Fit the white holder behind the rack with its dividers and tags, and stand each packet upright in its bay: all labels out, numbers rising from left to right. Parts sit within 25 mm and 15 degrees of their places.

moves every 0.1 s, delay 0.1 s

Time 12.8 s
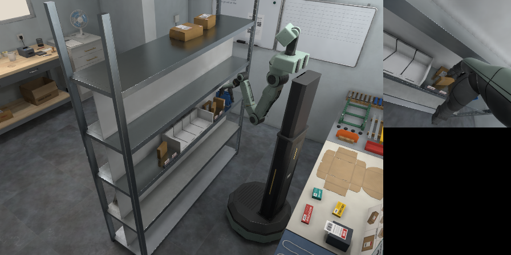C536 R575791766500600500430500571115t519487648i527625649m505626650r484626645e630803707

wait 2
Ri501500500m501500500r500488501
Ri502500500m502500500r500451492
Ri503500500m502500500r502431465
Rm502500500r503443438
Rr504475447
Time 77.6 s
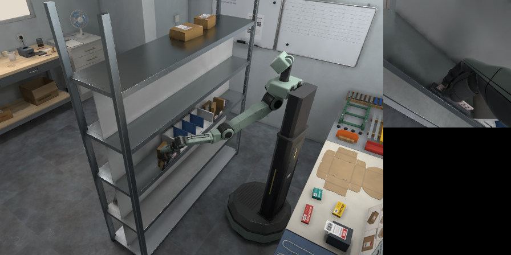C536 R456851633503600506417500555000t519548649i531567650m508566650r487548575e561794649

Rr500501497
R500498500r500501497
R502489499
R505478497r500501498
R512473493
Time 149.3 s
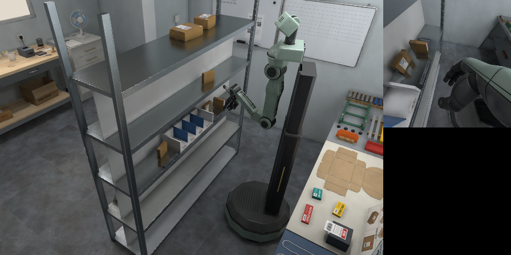C536 R574807747453588504567532567047t519523649i531589650m508589650r487549580e642790675

B504500567
B503500568
B503500569
B504500570
B504500571
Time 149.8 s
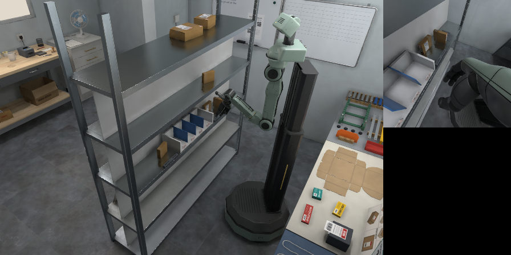C536 R555807723454588492547532582047t519523649i531589650m508589650r487549580e640790671

B504500570
B504500570
B504500570
B503500569
B503500568
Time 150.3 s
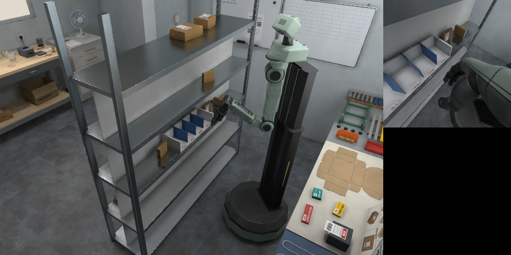C536 R543807694458588480524532592047t519523649i531589650m508589650r487549580e639790667

B504500567
B504500566
B503500564
B503500562
B503500560
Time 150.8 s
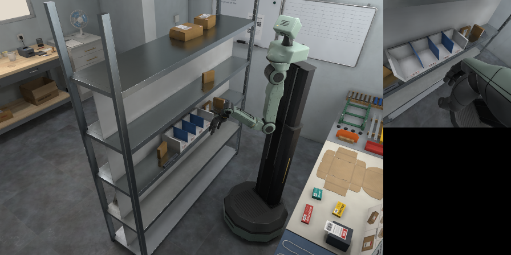C536 R539807665464588470500532595047t519523649i531589650m508589650r487549580e639790662

B503500558
B503500554
B503500551
B503500549
B503500546
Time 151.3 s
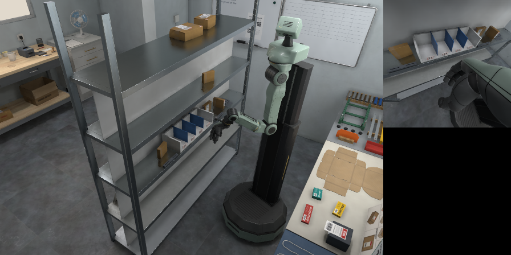C536 R542807640471588463480532592047t519523649i531589650m508589650r487549580e640790659

B502500542
B502500538
B502500534
B502500530
B501500526
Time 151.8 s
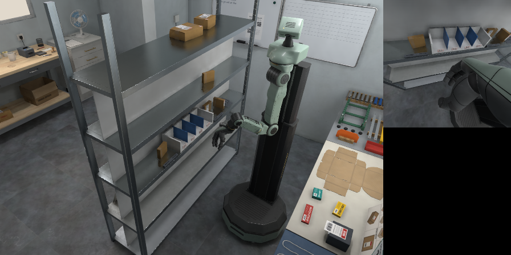C536 R547807623477588459466532588047t519523649i531589650m508589650r487549580e641790656

B501500522
R500499501 B501500518
B501500513
R499500501 B501500509
B501500505
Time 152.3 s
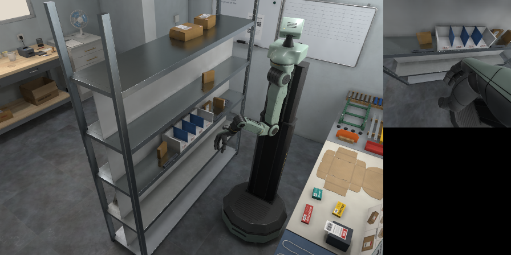C536 R550807616480588458460532586047t519523649i531589650m508589650r487549580e641790655

B501500501
B505500500
B511500500
B517500500
B523500500
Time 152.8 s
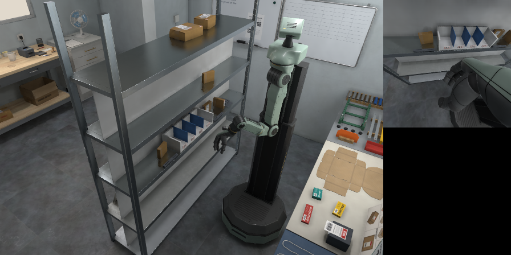C536 R548807613480588457459532585047t519523649i531589650m508589650r487549580e640789653

R499501498 B529500501
B534500501
B539500501
B544500501
B548500501
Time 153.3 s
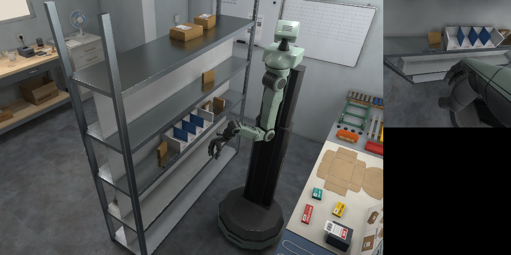C536 R537807598480588457459532585047t519523649i531589650m508589650r487549580e630789639

B551500501
B555500501
B558500501
B560500501
B562500500
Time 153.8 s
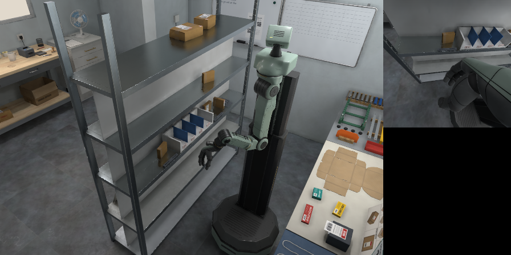C536 R520807573480588457459532585047t519523649i531589650m508589650r487549580e613789616

B563500500
B564500500
B565500501
B564500501
B563500500
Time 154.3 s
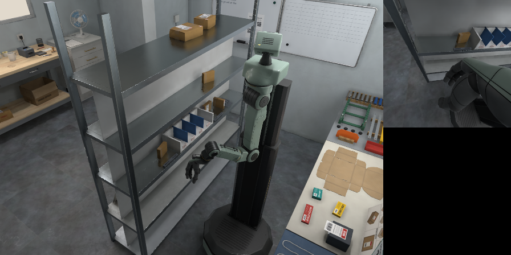C536 R499807544481588457459532585047t519523649i531589650m508589650r487549580e593790587

B562500500
B561500500
B557500501
B554500501
B551500500
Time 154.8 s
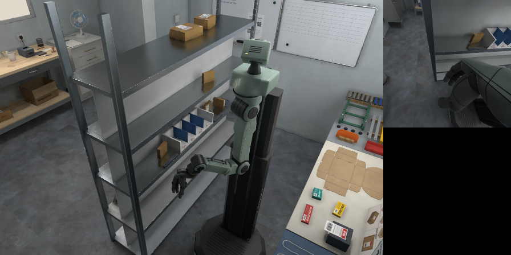C536 R480808517481588457459532585047t519523649i531589650m508589650r487549580e573790559

B547500500
B543500500
B539500500
B533500500
B527500500
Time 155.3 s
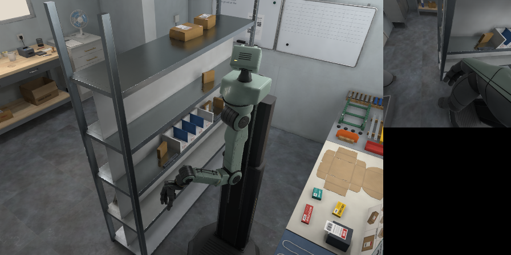C536 R466808497481588457459532585047t519523649i531589650m508589650r487549580e559790539

B522500500
B517500500
B511500500
hold
hold
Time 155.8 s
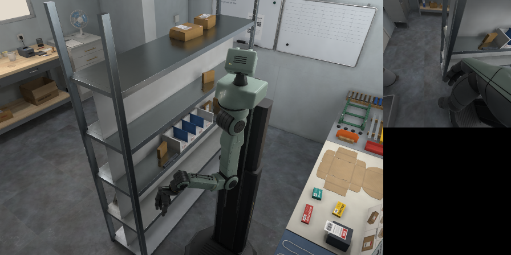C536 R460808489481588457459532585047t519523649i531589650m508589650r487549580e552790530

hold
hold
hold
hold
R498501511503499499500
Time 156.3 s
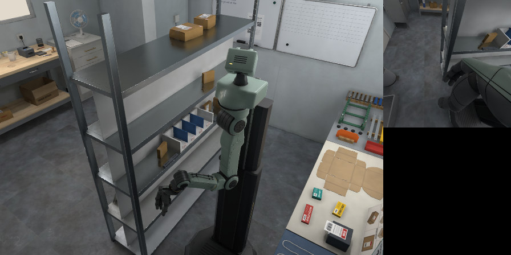C536 R461807490481588457459532585047t519523649i531589650m508589650r487549580e552789530

R498502526506498498500
R496503541510497497500
R494504551514495497500
R493505556517494496500
R493506558518494495500
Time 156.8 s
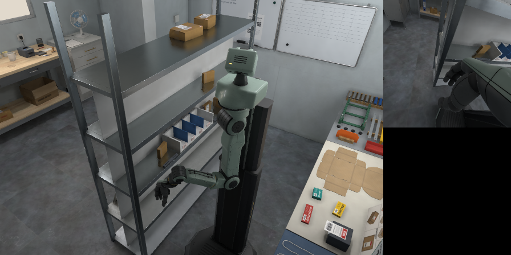C536 R459809510488595472454520587047t519523649i531589650m508589650r487549580e554789530

R493506559517494494500
R493505559517495494500
R493505559517495494500
R493505559516494494500
R493504559516494493500
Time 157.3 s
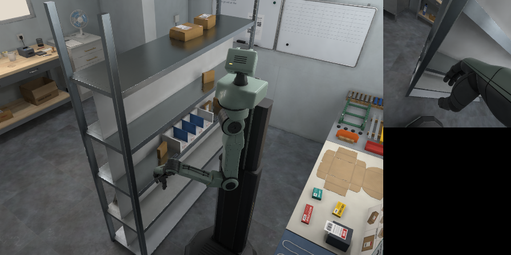C536 R456813544502600501445500584047t519523649i531589650m508589650r487549580e554789528

R493504559517494492500
R493504559517494491500
R493503559517493490500
R492503559517493490500
R493503559516493490500
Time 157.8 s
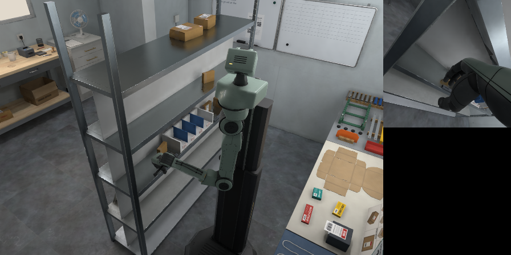C536 R453814578517594530434488574047t519523649i531589650m508589650r487549580e547790528

R493503560515493490500
R493504559514493489500
R494505559513493489500
R494506559512492490500
R494507560511492491500
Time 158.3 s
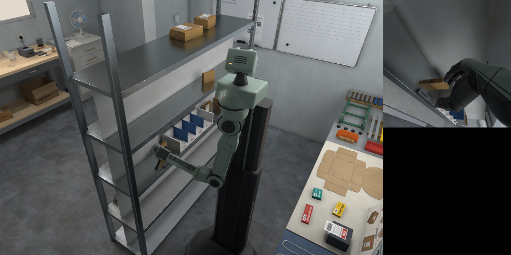C536 R450816612530578555422487562047t519523649i531589650m508589650r487549580e538789532

R494508560510492491500
R494509560510492491500
R493511559509492491500
R493513557509492490500
R494515552508492490500
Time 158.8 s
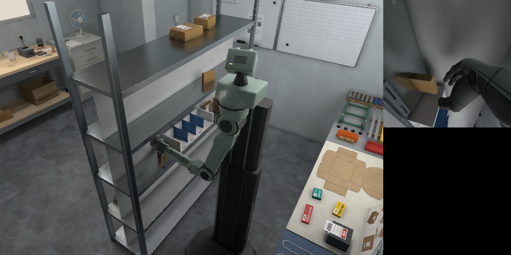C536 R447821646535561571413493549047t519523649i531589650m508589650r487549580e527786542

R495516537506492492500
R495514521505494495500
R497509508503496498500
hold
hold
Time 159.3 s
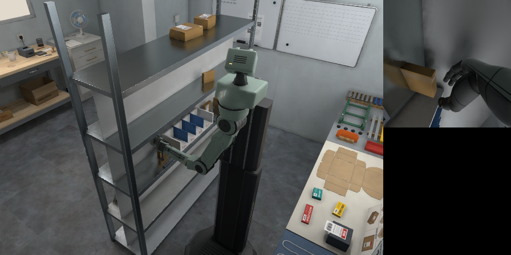C536 R445827661534550580408500540047t519523649i531589650m508589650r487549580e520782551

R500500500500500500500
hold
R499501500
R499509499
R498519498500501500500
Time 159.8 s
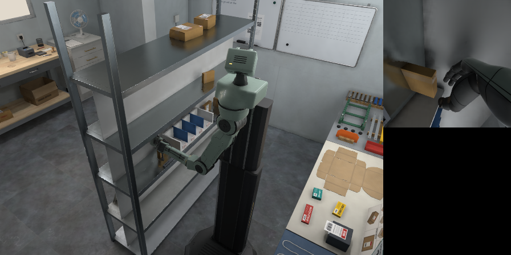C536 R444828661534550580408500540047t519523649i531589650m508589650r487549580e520782551

R498525498
R498526499
R499524500
R500520500
R501511500
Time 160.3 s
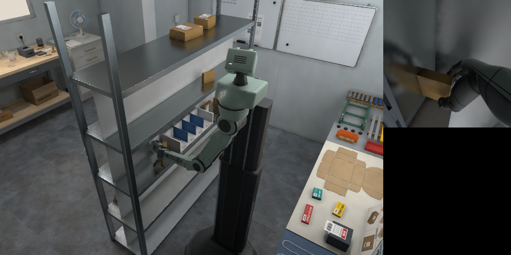C536 R444841660535550579409500541047t519523649i531589650m508589650r487549580e516781553

R500503500
hold
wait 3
Rt500503500i500496500m500496500
Rt500507500i500492500m500492500
Rt500510500i500490500m500490500
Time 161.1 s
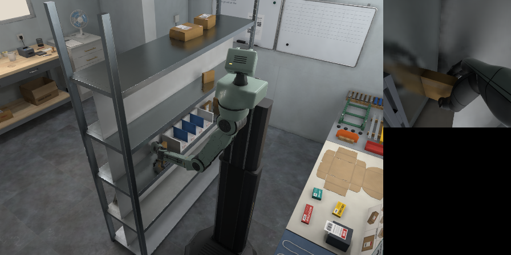C536 R444843660535550579408500540045t519524649i531588650m508588650r487549580e515780554

Rt500511500i500494500m500494500
Rt500503500i500494500m500494500
Rt500499500i500499500m500499500
Rt501505498i500496499m500496498r500500499
Rt501514496i499495498m500494497r500500496
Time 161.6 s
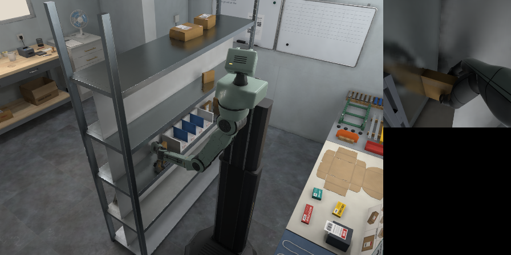C536 R444843660535550579408500540027t519532649i531578650m508578651r487549580e515780554

Rt501518495i499493498m500492497
Rt501516496i499493498r500500496
Rt501516496i499492498m499491497r500500497
Rr500500497
R500494500r500501497
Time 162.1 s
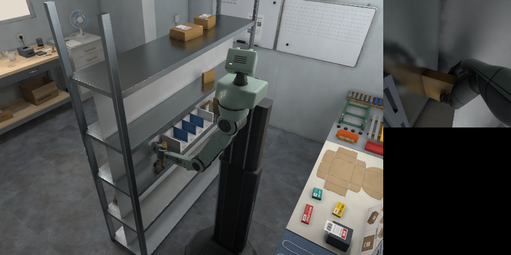C536 R444843660535550579408500540024t520534648i531577650m508577650r487549574e515780554

R500482500
R501472499m500492497r500501497
R501467499500501500500
R508465496501503499500r500501497
R519463490503506498500
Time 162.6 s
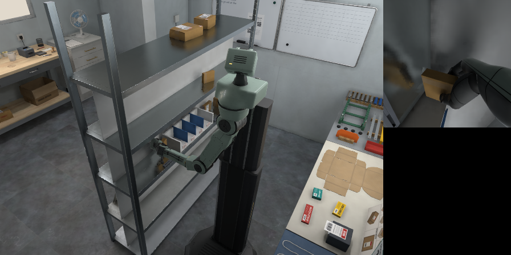C536 R444832660535550579409500541024t520534648i531577650m508577650r486550570e518782552

R531464484503508498500
R540465480503508499500
R546467477503508498500
R548469477503508498500
R547469478503508498500
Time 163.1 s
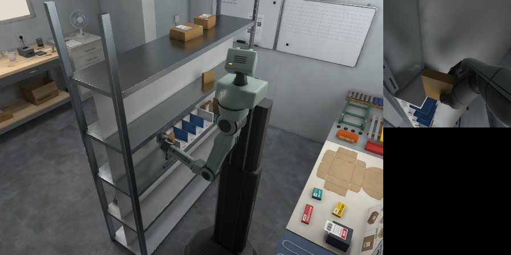C536 R462813651545546576414500551024t520534648i531577650m508577650r486551568e531787541

R547467479503509498500
R544463482502511498500
R541458486502512497500
R532452493502514497500
R521446502501516498500
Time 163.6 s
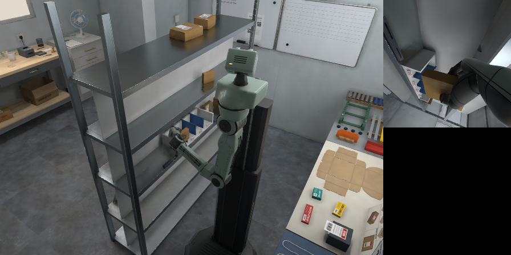C536 R487793640558542570423500564024t520534648i531577650m508577650r486551568e543789532

R509444510501518499500
R499447516500518500500
R493450519500517500500
R490453521500516500500
R489455521500515501500
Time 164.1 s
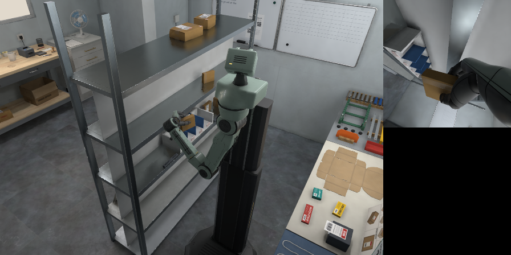C536 R492764644576541550445500584024t520534648i531577650m508577650r486551568e523784548

R486457523500513502500
R483460526499512502500
R480463528499511503500
R476468530499510504500
R473474530499509504500
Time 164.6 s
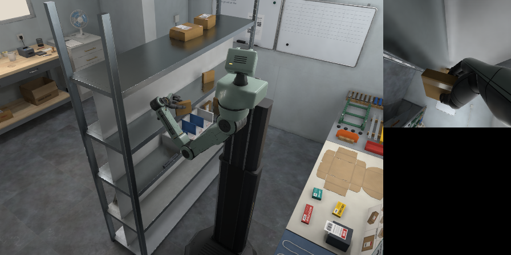C536 R484742657585545528468500595024t520534648i531577650m508577650r486551568e498766570

R476486525500507503500t500516496r500501499
R481498518500505503500
R488504510500503502500
hold
hold
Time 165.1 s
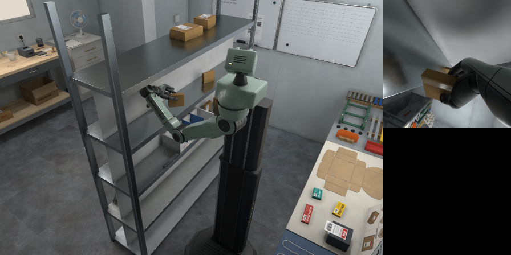C536 R473736668586549515482500598024t519534648i531577650m508577650r486552567e487748582

hold
hold
hold
R499500500
R499500500
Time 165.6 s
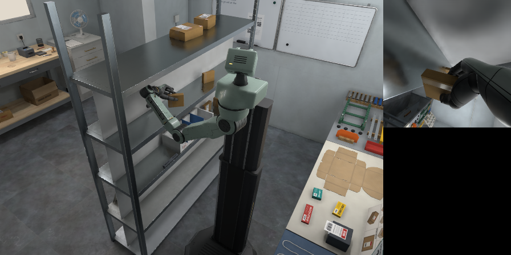C536 R473736668585550516481500598024t519534648i531577650m508577650r486552567e487748581

hold
hold
R495505503500500501500
R488511508500499501500
R484515511
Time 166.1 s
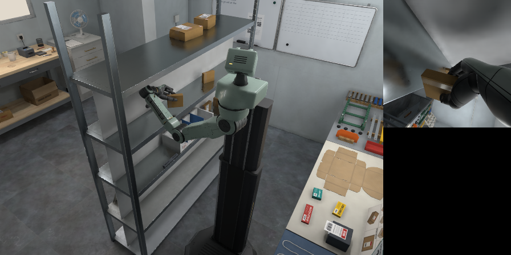C536 R471738669585550516481500598024t519534648i531577650m508577650r486552567e486748582

R482517512500499501500
R487515509
R493513505
R498511501
R500508500
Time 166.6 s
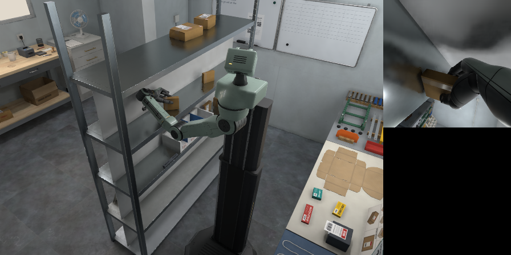C536 R464746674585551517480500598024t519534648i531577650m508577650r486552567e484744583

R500504500
R500502500
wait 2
Rt500508498i500496499m500496499
R500501500t501500500i500501500m500499500
Rt500499500m500501500
R501500500i500501500
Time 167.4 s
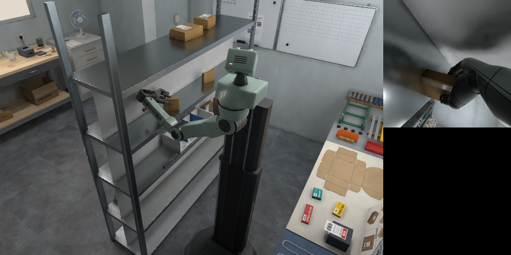C536 R464748674584551517480499598026t519532648i531578650m508578650r486552567e484745583

R501499500t500500499i500501500m500501500
R501496500t500499500i500501500m500501500
R501486500t500496500i500505500m500506500r500500501
R500475500t501491501i500508500m500509500r500498506
R500468499i500509500m500509500
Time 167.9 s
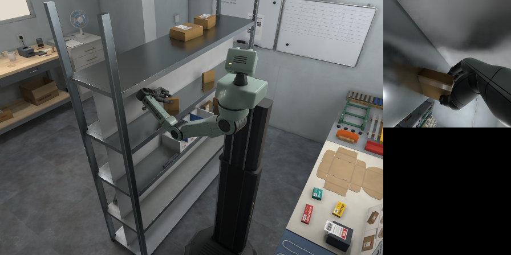C536 R464743674584551517480500598034t519529648i531582650m508582650r486552568e484744583

R500466499r500499506
R500478500t500499500r500499506
Rr500499506
Rr500499504
hold
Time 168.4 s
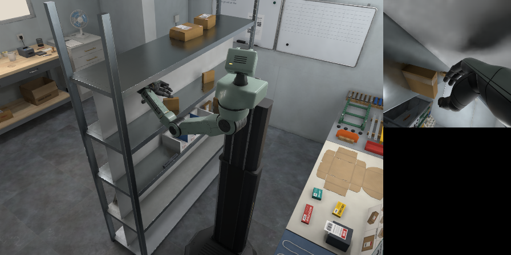C536 R464732674584551517480500598047t519523649i531589650m508589650r487549578e482739585

R501500498
R506499489499498498500
R511498477499495497500
R510500465499492496500
R508503456498490494500
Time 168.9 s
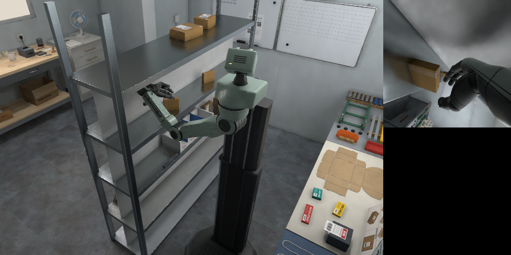C536 R467732668585549521475501597047t519523649i531589650m508590650r487549579e483744582

R505505449498489493500
R502508442498488493500
R500510437497487492500
R499511435497486492500
R499511435497486492500
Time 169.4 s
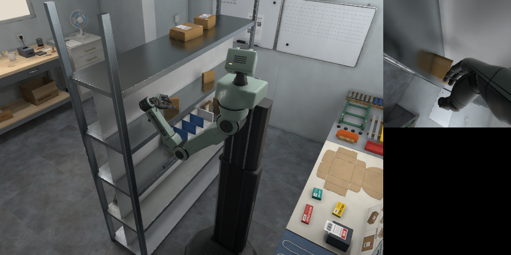C536 R468736638582540541452509587047t519523649i531589650m508589650r487549579e490764562

R499512435496485491500
R499512435496484491500
R500513436496483492500
R501514436495481491500
R502514436494478491500
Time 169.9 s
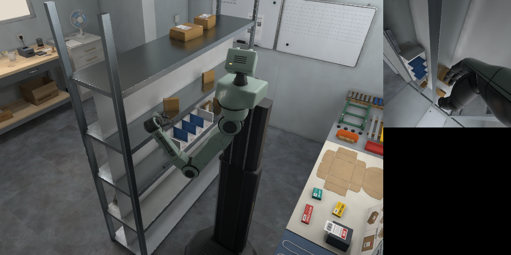C536 R467742603569531565428523566047t519523649i531589650m508589650r487549579e501777539

R503514437495477491500
R504514440496477492500
R505515442497478493500
R505514445499479493500
R504514448501480494500
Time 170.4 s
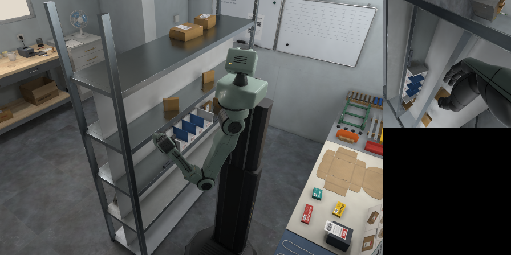C536 R468749571539527588412538527047t519523649i531589650m508589650r487549579e520785524

R504514449501481495500
R504514450502482496500
R504514451503482496500
R505514451503482496500
R505514452503481496500
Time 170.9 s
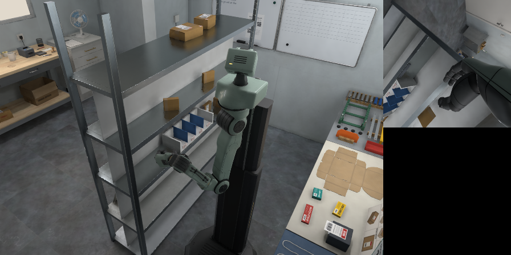C536 R469756544506520598411545496047t519523649i531589650m508589650r487549579e538789521

R505514451503480496500
R505514451504479495500
R505513455504480496500
R504510462502484497500
R502507473501489497500
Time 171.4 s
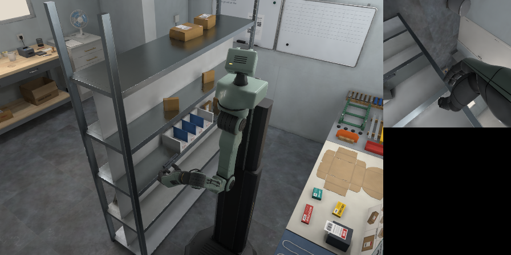C536 R470763518470514594422553468047t519523649i531589650m508589650r487549579e548790526

R500504487
hold
hold
hold
B502500500
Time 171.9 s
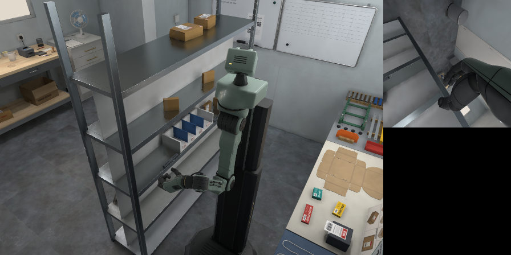C536 R470765513464514592425555463047t519523649i531589650m508589650r487549579e548790526

B511500500
B523500500
B534500500
B544500500
B550500500
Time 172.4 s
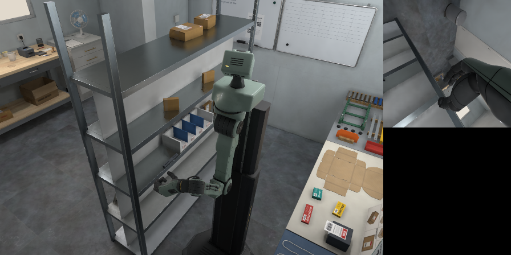C536 R464764504464514592425555462047t519523649i531589650m508589650r487549579e543790519

B553500500
B553500500
B550500500
B543500500
B535500499
